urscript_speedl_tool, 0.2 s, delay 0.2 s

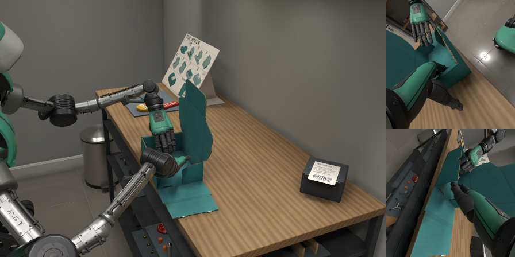R -25 641 965, 47 87 15, -16 -9 98, 30, tips 56 104 73, 26 144 96, 5 154 102, -17 142 101, -40 124 84. L -116 652 1244, 7 99 10, -30 -7 95, 95, tips 15 7 124, 21 -101 126, 4 -104 125, -12 -102 122, -28 -101 104. Base. Camera 1452, 0 42 91, 100 -1 0

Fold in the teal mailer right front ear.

speedl(in_tool([0.138, -0.147, -0.008, -0.03, 0.66, 0.34]), a=5) # right
rq_move(177) # right
set_thumb([-0.011, 0.001, 0.007]) # right
set_index([0.000, 0.000, 0.000]) # right
set_middle([0.000, 0.000, 0.000]) # right
set_ring([0.000, 0.000, 0.000]) # right
set_little([0.000, 0.000, 0.000]) # right
speedl(in_tool([0.000, 0.000, 0.000, 0.00, 0.00, 0.00]), a=5) # left
rq_move(5) # left
set_thumb([0.000, 0.000, 0.000]) # left
set_index([0.000, 0.000, 0.000]) # left
set_middle([0.000, 0.000, 0.000]) # left
set_ring([0.000, 0.000, 0.000]) # left
set_little([0.000, 0.000, 0.000]) # left
set_base([0.000, 0.000, 0.00])
